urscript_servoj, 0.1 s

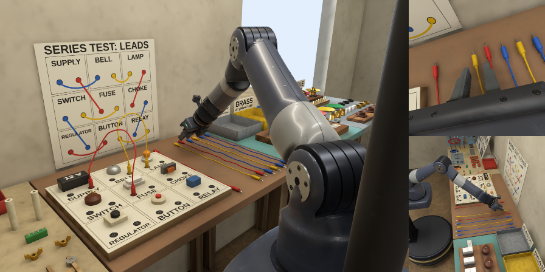R joints 28 65 56 51 26 111, 741 -269 52, 71 1 -70, 1 -100 -1, 24. Torso joints 476. Base. Camera -123 463 467, 67 -65 -34, -70 -72 0
servoj([0.4806, 1.1381, 0.9833, 0.8980, 0.4520, 1.9369])
rq_move(200)
set_torso([0.476])
set_base([0.000, 0.000, 0.0000])

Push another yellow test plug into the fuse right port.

servoj([0.4548, 1.2088, 0.8954, 0.8452, 0.4421, 2.0145])
